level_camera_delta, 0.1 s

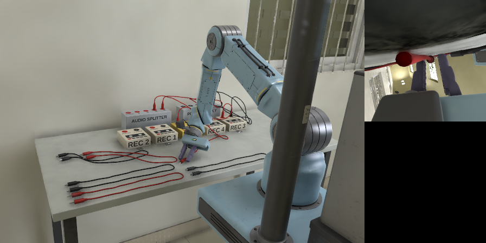R 24 505 1030, -37 63 -68, 88 -1 -48, 20. Base. Camera 519, 2 33 94, 100 -5 0

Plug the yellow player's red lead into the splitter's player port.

R500501500500500500480 B500500500
